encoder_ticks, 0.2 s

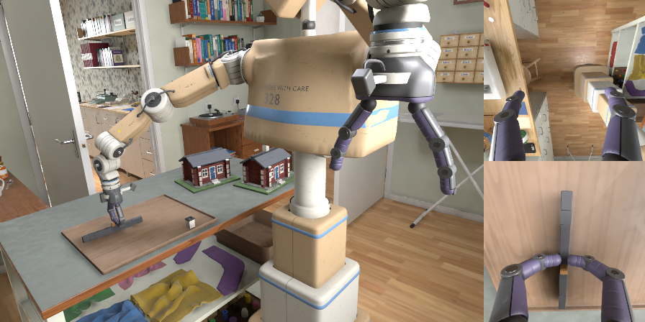R joints 69 36 -129 30 -43 30 19, 414 -529 23, 0 0 -100, 8 100 0, 8, tips 0 -13 130, 0 12 130. L joints 128 -13 110 85 84 37 -67, 409 390 418, 0 0 -100, 0 -100 0, 126, tips 0 75 146, 0 -74 147. Torso joints 646. Base. Camera 840 558 575, -67 -68 -30, -70 71 -5
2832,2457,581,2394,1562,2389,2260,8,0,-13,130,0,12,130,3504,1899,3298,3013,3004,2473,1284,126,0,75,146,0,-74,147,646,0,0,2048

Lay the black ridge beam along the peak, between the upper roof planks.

2842,2468,589,2415,1554,2375,2256,0,0,-4,125,0,-2,122,3505,1898,3298,3014,3004,2473,1283,126,0,75,146,0,-74,147,646,0,0,2048
